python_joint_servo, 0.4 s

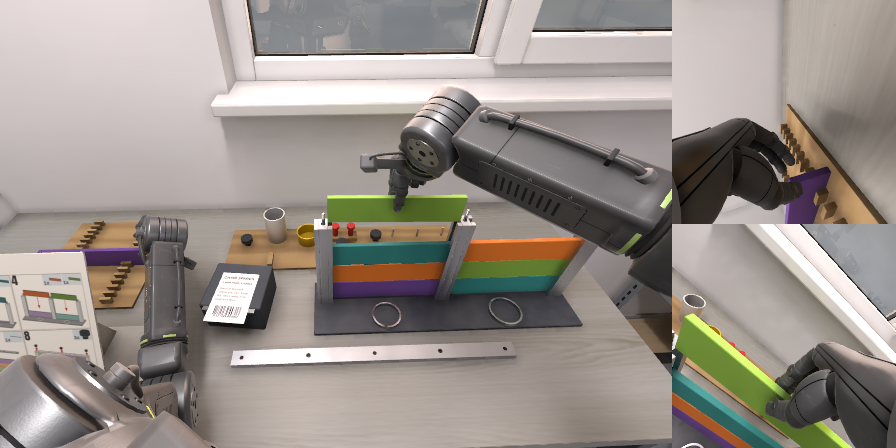R joints 98 -6 -89 70 69 -66 50, 548 190 269, 2 1 -100, 85 53 2, 4, tips 15 29 105, 20 45 106, 7 45 104, -9 36 47, -18 35 43. L joints 9 21 46 91 -23 -62 -27, 338 701 62, -41 62 -67, -83 -56 0, 17, tips 13 -25 105, 20 -54 105, 5 -54 105, -9 -34 55, -18 -32 50. Torso joints 676. Base. Head 32 41. Camera 125 47 604, 63 40 -66, 53 -85 0
right.servo_j([1.704, -0.099, -1.549, 1.229, 1.202, -1.159, 0.864])
right.gripper.move(0.004)
right.move_thumb(0.015, 0.029, 0.105)
right.move_index(0.020, 0.045, 0.106)
right.move_middle(0.007, 0.045, 0.104)
right.move_ring(-0.009, 0.036, 0.047)
right.move_little(-0.018, 0.035, 0.043)
left.servo_j([0.152, 0.358, 0.810, 1.584, -0.395, -1.080, -0.478])
left.gripper.move(0.017)
left.move_thumb(0.013, -0.025, 0.105)
left.move_index(0.020, -0.054, 0.105)
left.move_middle(0.005, -0.054, 0.105)
left.move_ring(-0.009, -0.034, 0.055)
left.move_little(-0.018, -0.032, 0.050)
torso.move(0.676)
base.move(0.000, 0.000, 0.000)
head.move(0.560, 0.723)

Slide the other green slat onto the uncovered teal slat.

right.servo_j([1.724, -0.024, -1.575, 1.415, 1.028, -1.118, 1.032])
right.gripper.move(0.000)
right.move_thumb(0.017, 0.050, 0.097)
right.move_index(0.018, 0.034, 0.103)
right.move_middle(0.005, 0.038, 0.101)
right.move_ring(-0.009, 0.037, 0.046)
left.servo_j([0.150, 0.357, 0.811, 1.587, -0.394, -1.080, -0.478])
left.move_thumb(0.013, -0.024, 0.104)
